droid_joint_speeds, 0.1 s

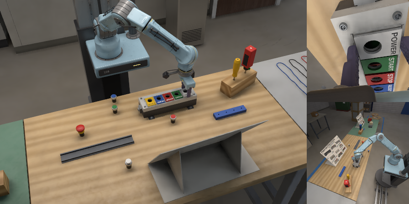R joints -4 48 39 85 -53 69 -58, 580 257 81, 0 -2 -100, 100 0 0, 53. Torso joints 507. Base. Camera 1671 -256 1170, -67 22 -70, 33 95 -2

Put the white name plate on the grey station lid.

[-0.02, 0.04, -0.02, -0.02, -0.01, -0.02, 0.02, 0.40, 0.000, 0.000, 0.000, 0.00]
